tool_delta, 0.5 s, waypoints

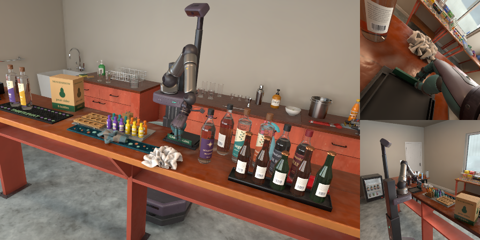R 50 624 1351, 0 100 7, -49 6 -87, 1, tips 15 38 125, 25 53 126, 7 54 126, -10 42 56, -22 42 51. Base. Camera 674, 3 35 93, 100 -9 0

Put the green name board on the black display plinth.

R498498504494504500499t501517494i498492497m499493497r500500500l501499501 B500500500
